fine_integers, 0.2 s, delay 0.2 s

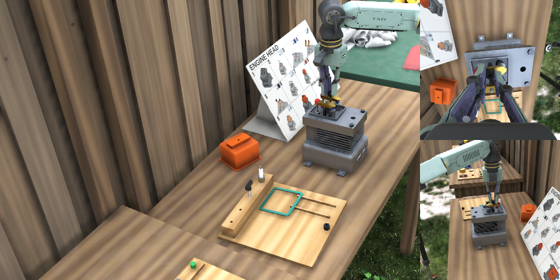R 662 37 239, 0 0 -100, -95 -31 0, 14. Base. Camera -441 1065 1088, 73 -39 -56, -53 -84 -11
66247,3710,23865,-25411,18465,19,1396,0,0,0

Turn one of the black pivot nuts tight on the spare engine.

66431,3692,23858,-14037,28090,16,13,-4,-1,0
